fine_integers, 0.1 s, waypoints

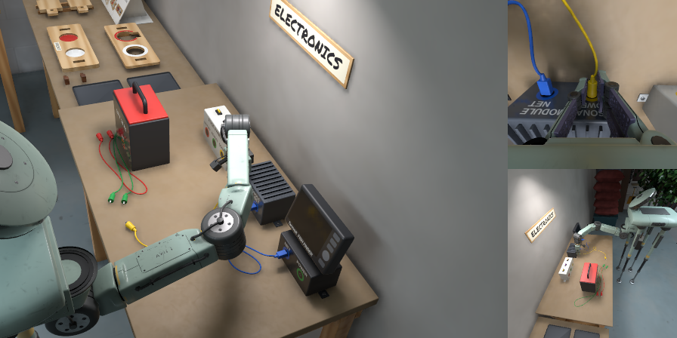R 774 300 58, 9 0 -100, -2 100 0, 15. Base. Camera 210 -703 1146, 39 64 -66, 89 -44 10
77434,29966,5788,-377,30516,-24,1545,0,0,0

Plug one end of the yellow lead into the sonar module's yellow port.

77637,29931,5788,-372,30440,69,0,63,2,-3
